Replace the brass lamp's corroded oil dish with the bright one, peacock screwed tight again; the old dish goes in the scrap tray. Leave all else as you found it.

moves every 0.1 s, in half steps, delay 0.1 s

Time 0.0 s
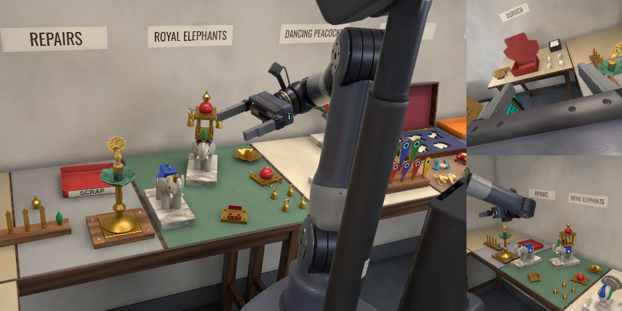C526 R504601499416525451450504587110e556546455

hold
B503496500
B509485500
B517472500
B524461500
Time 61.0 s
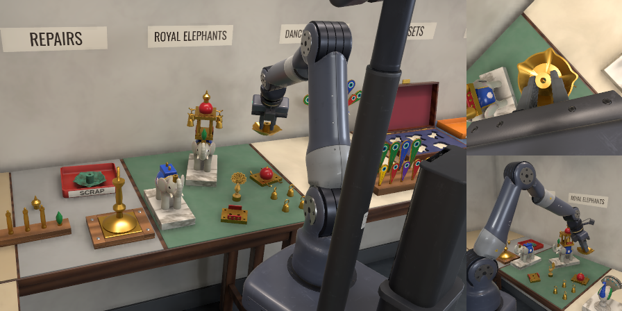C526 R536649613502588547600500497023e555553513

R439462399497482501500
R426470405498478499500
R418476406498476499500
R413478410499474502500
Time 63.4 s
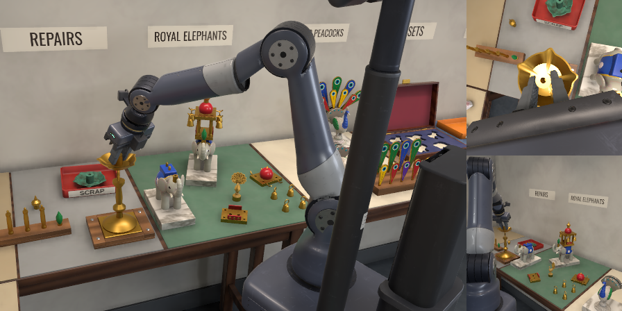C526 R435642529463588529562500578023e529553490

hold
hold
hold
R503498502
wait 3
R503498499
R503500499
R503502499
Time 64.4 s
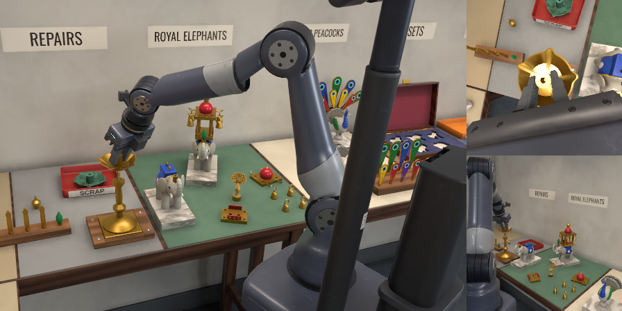C526 R435643530463588529562500578023e529553490

R503502499
R503502499
hold
R503500499
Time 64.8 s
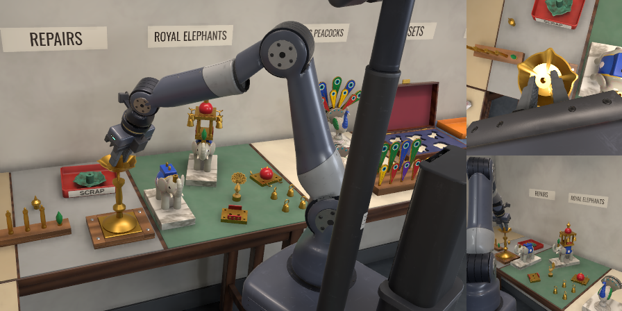C526 R435644529463588529562500578023e529554490

R503502499
hold
R502498501
hold
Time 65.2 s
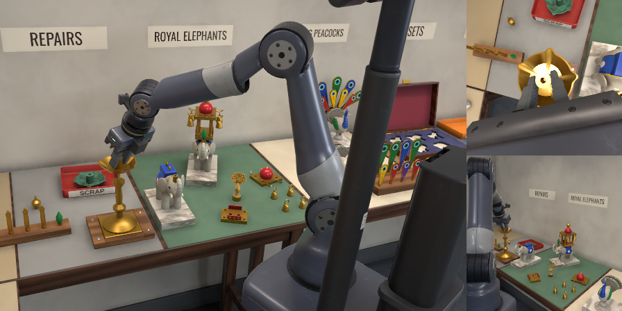C526 R435644529463588529562500578023e528554490

hold
R503512499
R503528499
R503534499
R502530501
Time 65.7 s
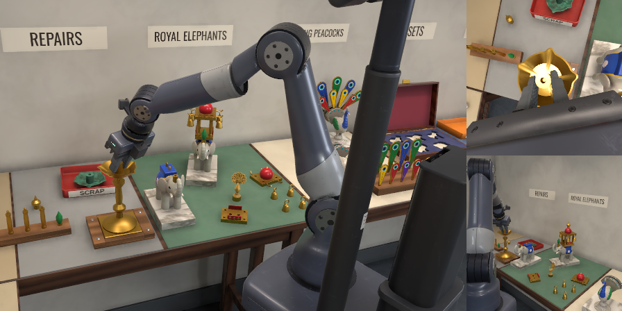C526 R435649529463588529562500578023e527554491

R504524500
R504516500500500500521
hold
R502500501
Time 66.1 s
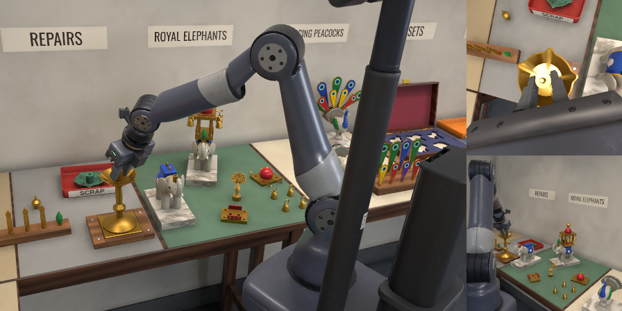C526 R435654529463588529562500579032e524556492

hold
hold
hold
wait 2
R509472497
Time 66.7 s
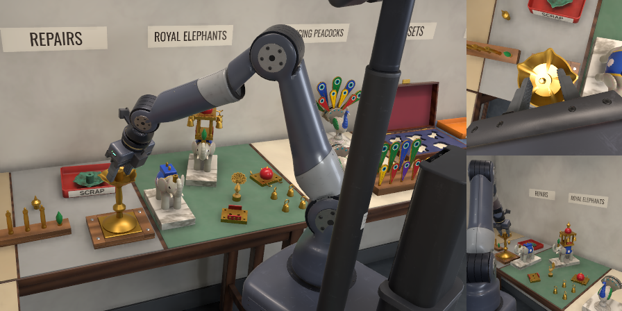C526 R435654529463588529562500579044e524556492

R522446495497502501500
R550442511491512499500
R574452533485522497500
R587474549481528497500
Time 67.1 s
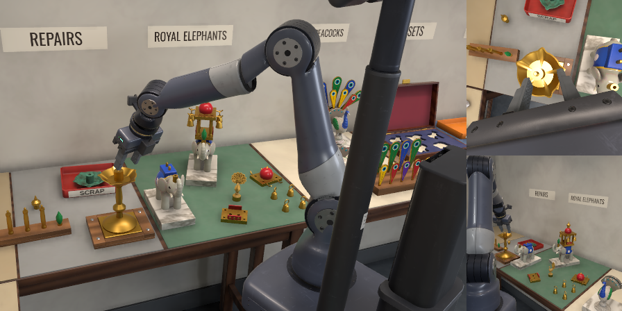C526 R443644531465590527567503575044e531552490

R593494555479530496520
R592504557480530494500
R591504559483532494500
R592506560483534494500
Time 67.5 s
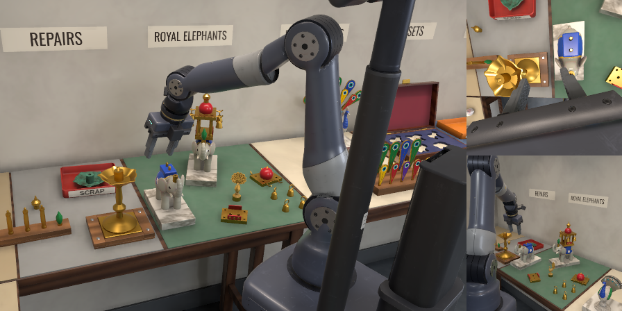C526 R465643544475595520584511554064e543549493

R591506559483534494500
R592506560482534491500
R592506560483534489500
R591506559485534490500
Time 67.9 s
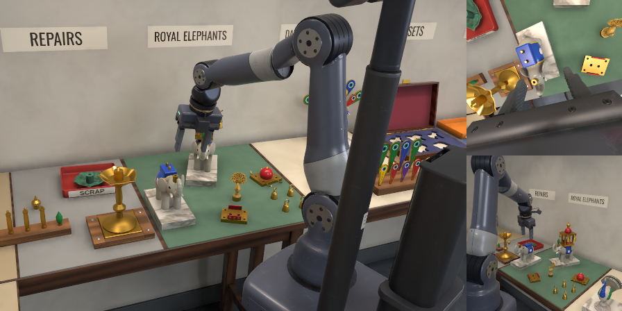C526 R482644556483598513594512532064e546549496

R591506559487534491500
R591506559488534490500
R589510557489534488500
R584526554490532489500
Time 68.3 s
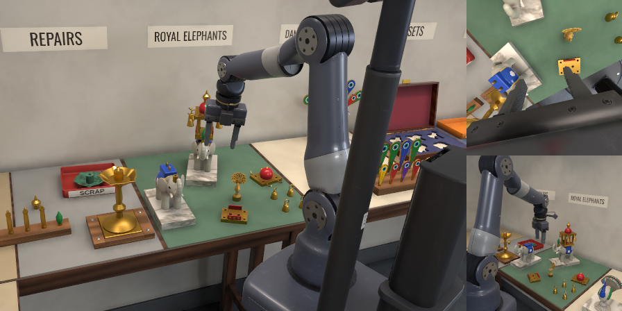C526 R502646568492600505600508505064e549550502

R576546549490528489500
R552570534494520491500
R529588518499512494500
R513582506
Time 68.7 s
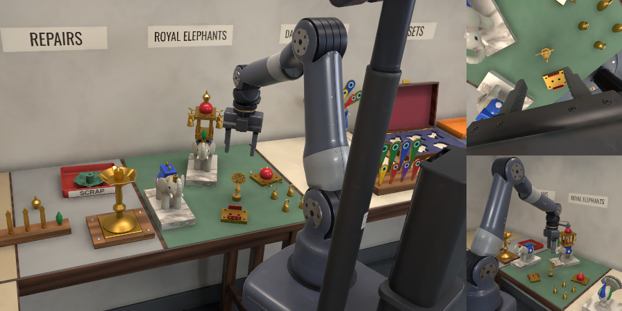C526 R516658577499600500599501486064e548553512

R504560500
R501532498
R501510498500500500500
hold
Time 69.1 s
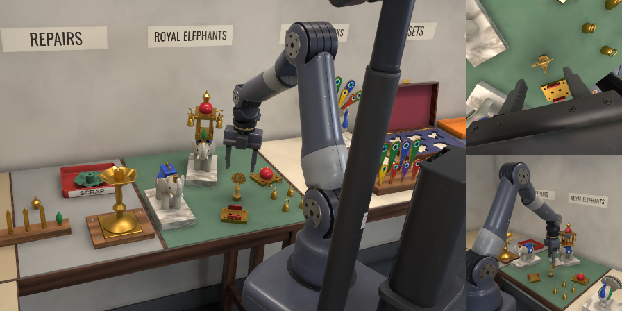C526 R517669578500600500599500485064e545557519

hold
R501522498
R501548498500500500486
R500570500500498500500
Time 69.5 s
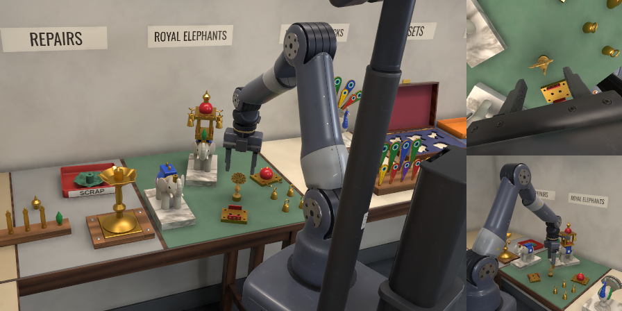C526 R517674578500600500599500485060e544559522

R501580498
R501574498
R501556498
R501540498
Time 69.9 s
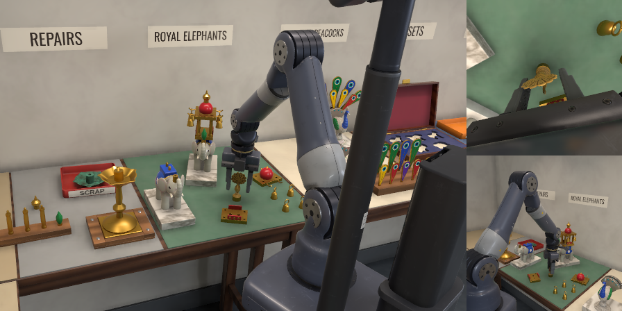C526 R517689578500600500599500486050e540564529

R501528498502500501463
R501514498
hold
hold
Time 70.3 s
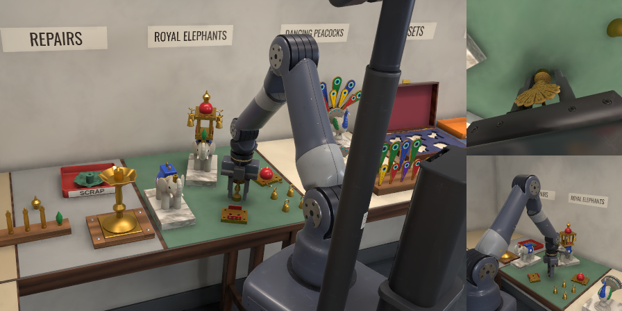C526 R517694578500600500599500486031e539567533

hold
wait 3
R500480500
R500458500
R501430498
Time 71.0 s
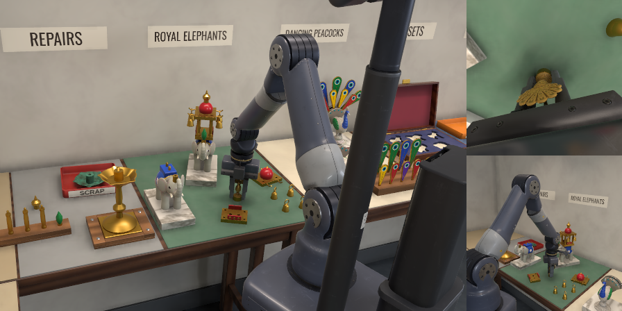C526 R517691578500600500599500486026e540565530

R501410498
R500398500
R500394500
R496394495498498499500
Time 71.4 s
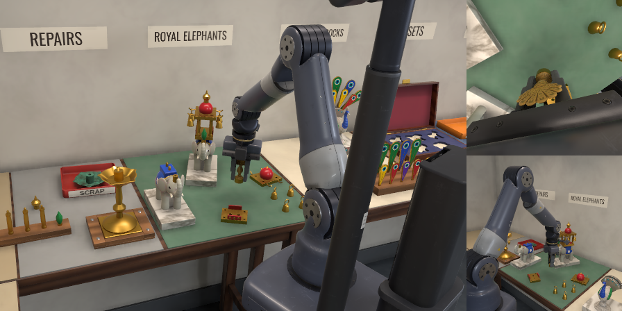C526 R517675578500600501599501486026e544559522

R485398490498496499500
R470404483500492500500
R455410474500488500500
R441430462500486500500
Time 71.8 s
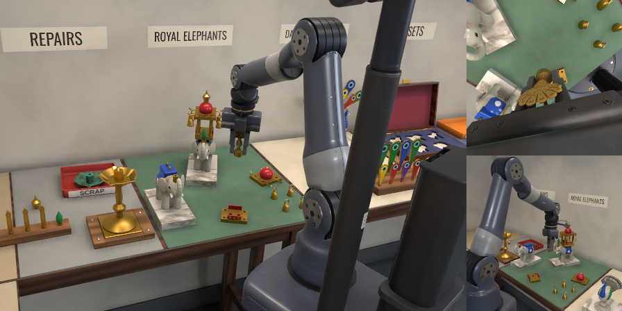C526 R512649575500600500600500490026e548552508

R428446456499482502500
R420462451499480502500
R413478446499478502500
R410490444500478500500
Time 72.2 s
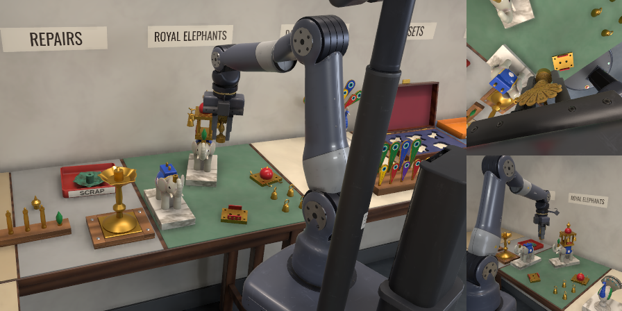C526 R498639566500600500600500502026e546551504

R410494444500478500500
R412496445499480502500
R413498446499480502500
R412498445499478502500
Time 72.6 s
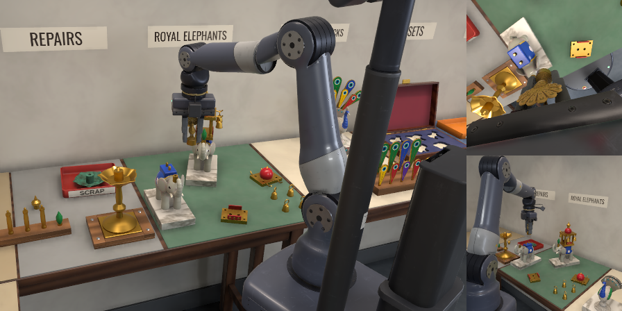C526 R478638554500600500598500518026e538552502

R413496446499478502500
R412496445500478500500
R413496446500478500500
R412496445499478502500
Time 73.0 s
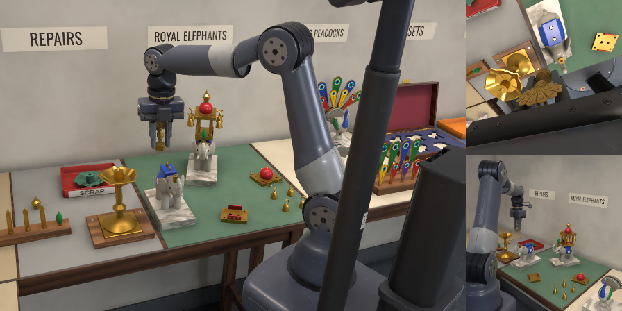C526 R458637542500600500594500535026e528556501

R417498449499480502500
R430512457499482502500
R446524465500486500500
R471528482502492501500
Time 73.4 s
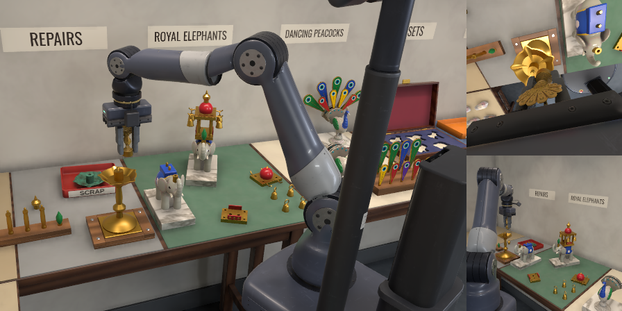C526 R440638531500600500587500549026e516562500

R493526493
R503514499499500502500
hold
hold
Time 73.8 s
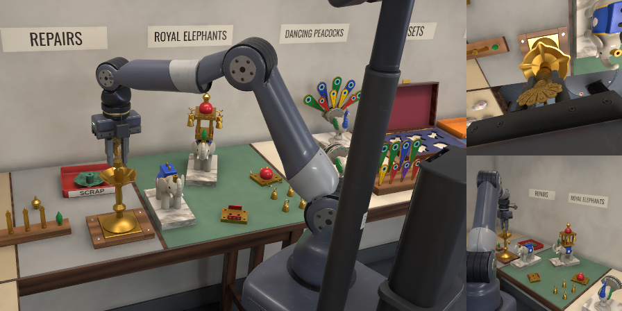C526 R436644529500600500585500552026e512565500

hold
hold
R504500500
R506502499
R506502499
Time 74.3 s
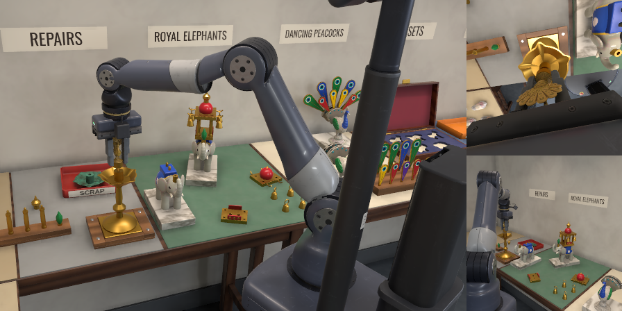C526 R436644529500600500585500552026e512565500

hold
R503500499
R502502501
R502504501
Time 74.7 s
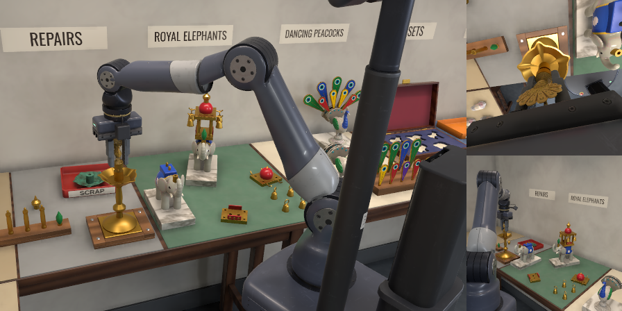C526 R436645529500600500585500552026e512565500

R504504500
hold
hold
hold
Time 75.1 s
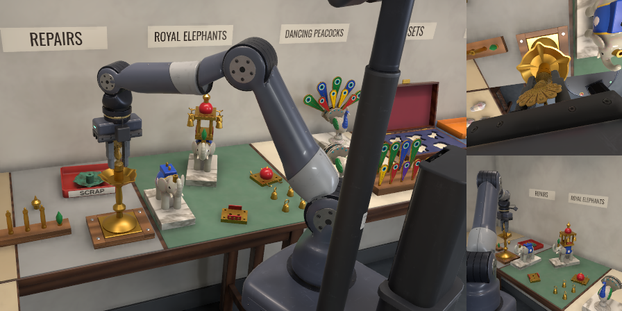C526 R436646529500600500585500552026e512565500

hold
R503500499
R503502499500504500500
R503502499500520500500
R502502501500540500500
R502502501500572500500
R502502501500598500500
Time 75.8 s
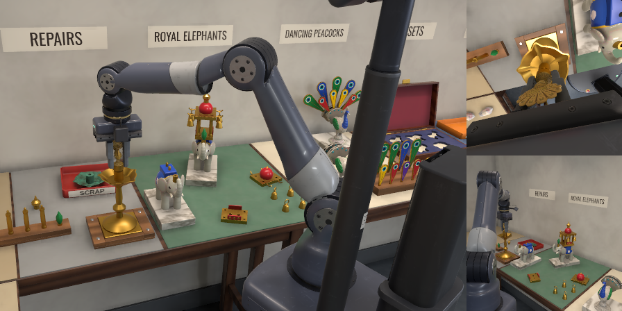C526 R436646529500600500595500532026e512565500

R502502501500610500500
R502502501498612499500
R502502501498614499500
R502502501500612500500
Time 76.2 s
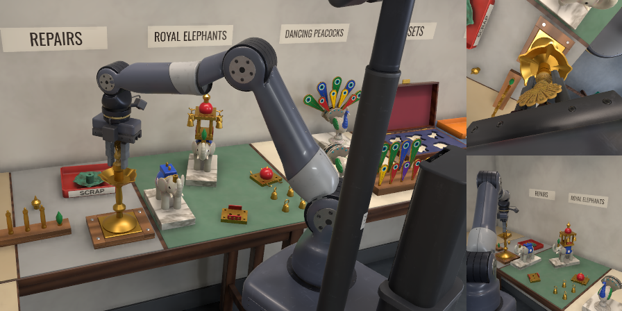C526 R436646529500600500593500462026e512565500

R502502504500612500500
R502502504498612499500
R503502502498614499500
R503502502500614500500
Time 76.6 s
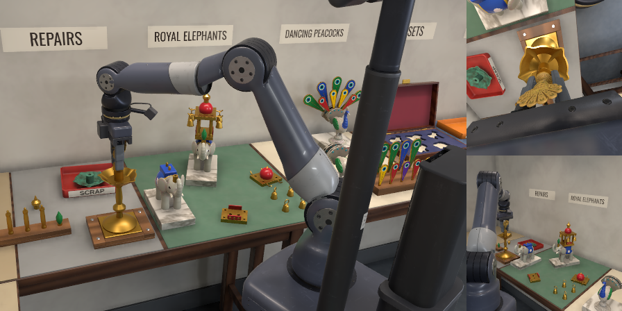C526 R436646529500600500524500403026e511565500

R503502502500614500500
R505502503498612499500
R505502503498612499500
R505502503500612500500
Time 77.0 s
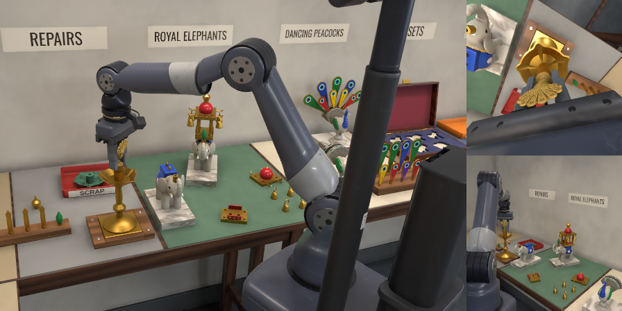C526 R436646529500600500452500412026e511565500

R506502502500610500500
R506502502500612500500
R506502502500614500500
R506502502499614502500
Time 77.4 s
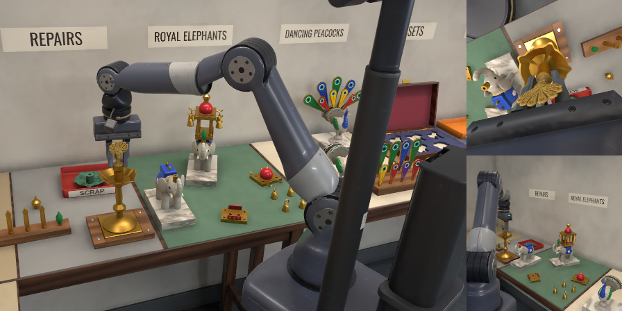C526 R436646529500600500403500477026e512565500

R504502500497614501500
R506502499498614499500
R506502499500612500500
R506502499500610500500
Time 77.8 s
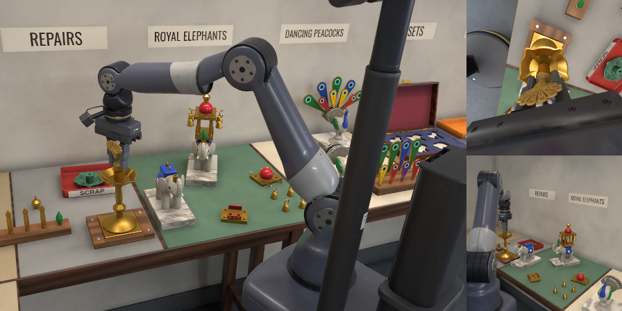C526 R436646529500600500419500558026e512565500

R506502499498614499500
R506502499498606499500
R503502499498572499500
R504502500498536499500
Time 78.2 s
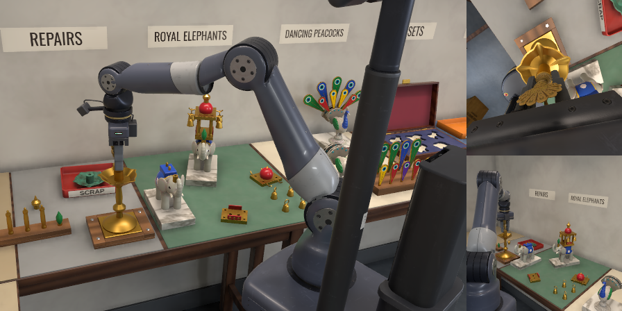C526 R436646529499600500487500599026e512565500

hold
R504502500500504500500
hold
hold
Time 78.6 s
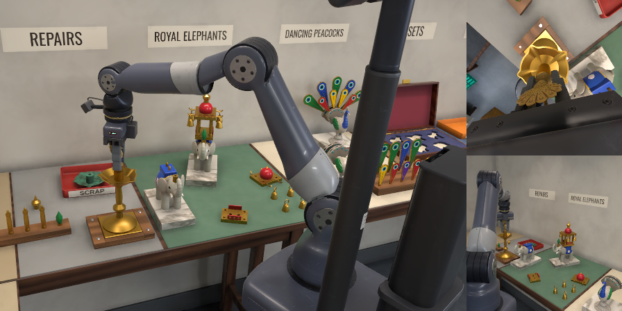C526 R436646529499600500503500600026e512565500

R503498499
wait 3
R503498499500500500537
hold
hold
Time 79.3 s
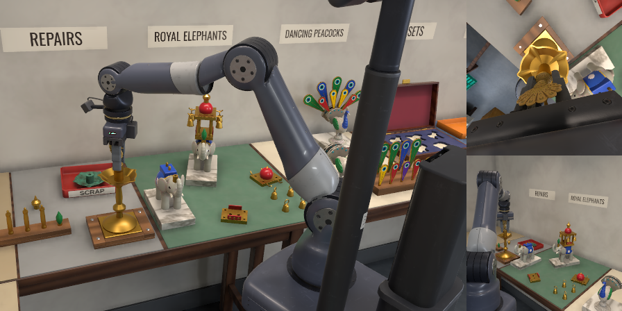C526 R436646529500600500503500600037e512565500

hold
hold
hold
R503500502500484500500
